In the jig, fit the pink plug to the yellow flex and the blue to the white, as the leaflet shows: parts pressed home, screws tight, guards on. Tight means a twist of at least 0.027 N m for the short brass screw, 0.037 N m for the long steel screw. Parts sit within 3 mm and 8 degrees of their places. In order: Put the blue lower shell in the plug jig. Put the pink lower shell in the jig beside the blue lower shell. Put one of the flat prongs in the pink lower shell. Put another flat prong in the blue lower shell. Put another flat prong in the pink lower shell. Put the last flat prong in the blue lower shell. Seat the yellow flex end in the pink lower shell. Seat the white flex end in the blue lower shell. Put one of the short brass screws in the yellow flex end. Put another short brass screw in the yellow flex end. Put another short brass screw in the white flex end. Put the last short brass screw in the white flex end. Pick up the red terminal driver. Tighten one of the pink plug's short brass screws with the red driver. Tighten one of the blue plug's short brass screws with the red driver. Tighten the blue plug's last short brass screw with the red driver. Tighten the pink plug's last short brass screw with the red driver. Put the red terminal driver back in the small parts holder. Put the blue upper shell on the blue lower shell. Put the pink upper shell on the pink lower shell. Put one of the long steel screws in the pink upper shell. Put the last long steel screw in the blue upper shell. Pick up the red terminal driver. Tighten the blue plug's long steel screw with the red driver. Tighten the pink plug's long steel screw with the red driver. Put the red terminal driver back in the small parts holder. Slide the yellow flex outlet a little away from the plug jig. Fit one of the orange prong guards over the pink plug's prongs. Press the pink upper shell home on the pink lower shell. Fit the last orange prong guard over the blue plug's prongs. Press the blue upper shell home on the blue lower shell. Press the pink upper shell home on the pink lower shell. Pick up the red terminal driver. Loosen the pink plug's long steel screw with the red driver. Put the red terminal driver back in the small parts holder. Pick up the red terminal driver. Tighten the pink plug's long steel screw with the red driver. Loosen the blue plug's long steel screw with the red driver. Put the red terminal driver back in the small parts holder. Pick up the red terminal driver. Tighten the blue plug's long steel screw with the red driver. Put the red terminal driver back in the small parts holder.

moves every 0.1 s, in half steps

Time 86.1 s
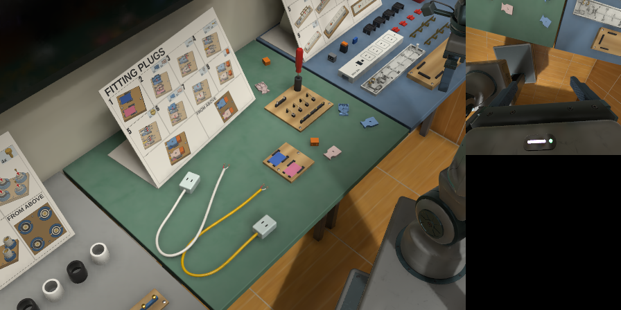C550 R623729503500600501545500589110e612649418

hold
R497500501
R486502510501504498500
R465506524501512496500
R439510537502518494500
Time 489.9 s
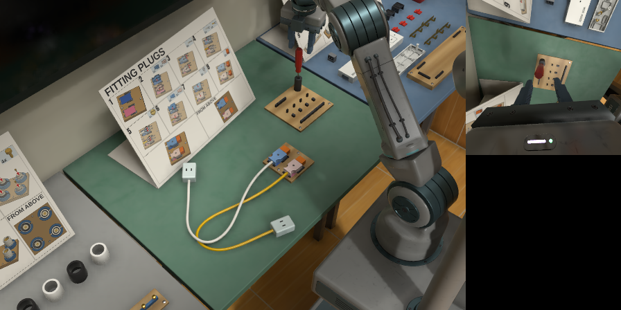C550 R542752559500600501589500454044e557671474

R506500521
R502500507500500500500
hold
hold
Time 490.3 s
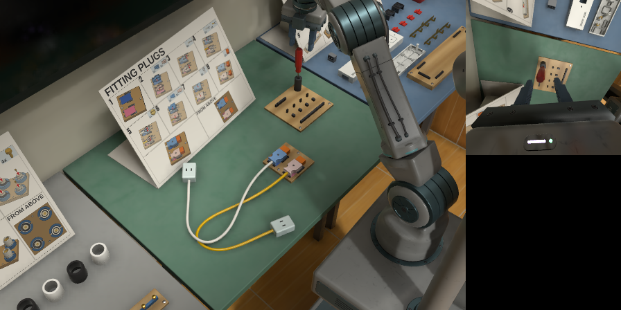C550 R542752561500600501589500454044e557672477

hold
hold
R500500500
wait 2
R496510505497500497500
R493524508495500496500
R493546508495500496500
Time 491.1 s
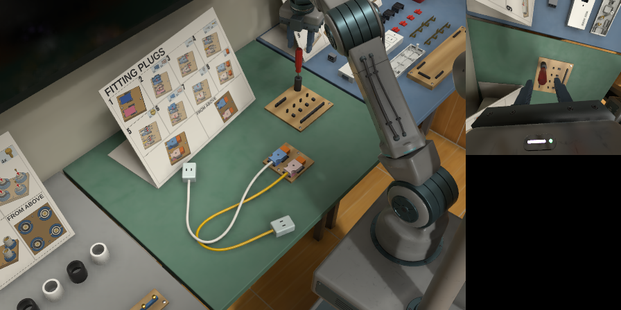C550 R541755562502600498589498454044e556674478

R499558502496500499500
R503566499
R503564499
R501550498
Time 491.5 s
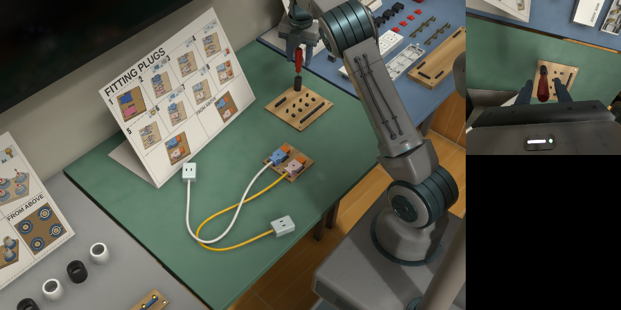C550 R541768562502600497589497454044e553678482

R501534498
R500518500
hold
hold
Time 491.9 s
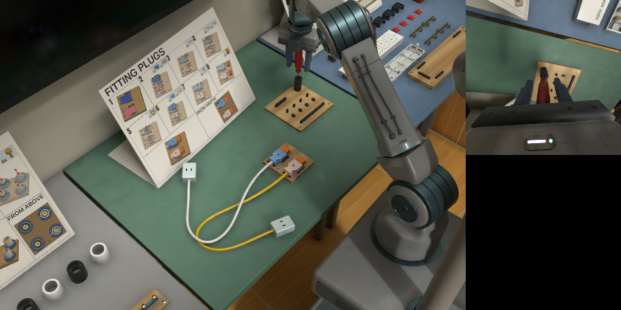C550 R541771562502600497589497454044e553680483

R500500500500500500494
R500500500
R500500500500500500494
hold
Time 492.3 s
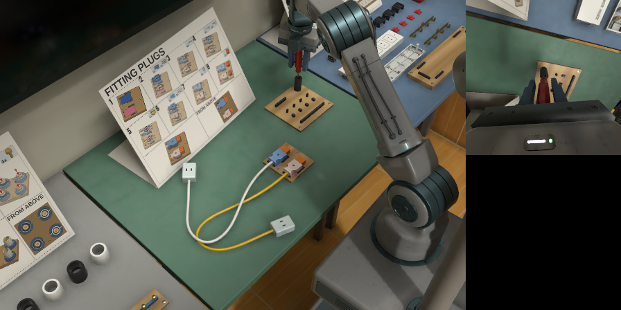C550 R541771562502600497589497454032e553680483

R501500498500500500494
hold
R500500500500500500494
hold
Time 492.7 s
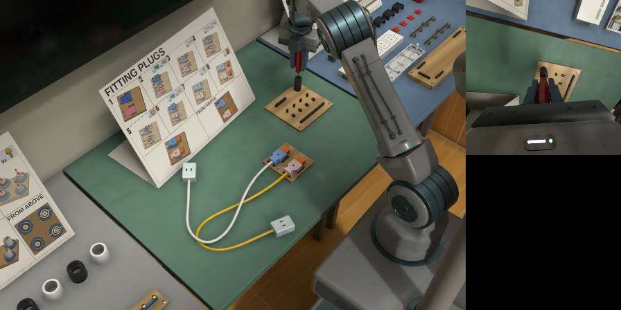C550 R542771562502600497589497454021e553680483

R500498500500500500494
hold
R500500500500500500494
hold
hold
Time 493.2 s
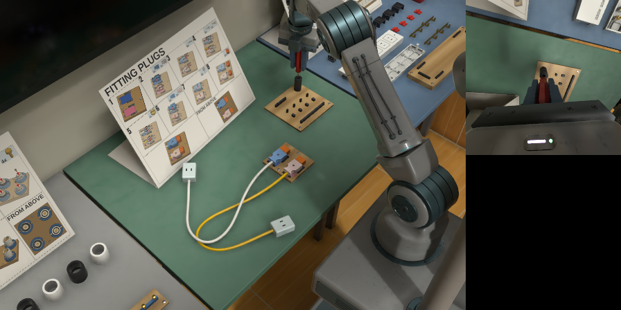C550 R542771562502600497589497454020e553680483

hold
R500494500
R500484500
R500468500
R500454500
